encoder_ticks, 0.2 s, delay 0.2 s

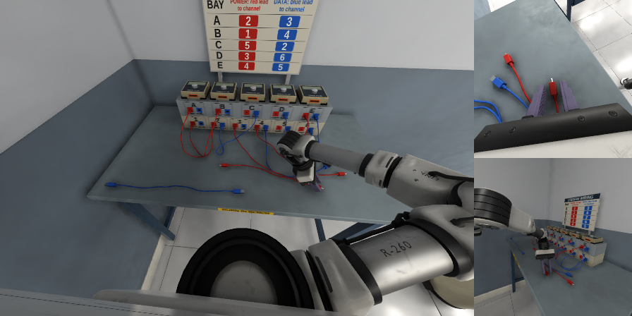R joints 77 106 -107 124 -106 102 149, 581 -269 21, -16 -62 -77, -97 24 0, 28. Torso joints 606. Base. Head 5 50. Camera 247 7 544, 64 6 -77, 9 -100 0
2930,3259,835,3460,844,3205,3747,28,606,0,0,2048,2105,2616

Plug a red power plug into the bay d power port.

2921,3260,817,3458,840,3193,3756,0,607,0,0,2048,2105,2616
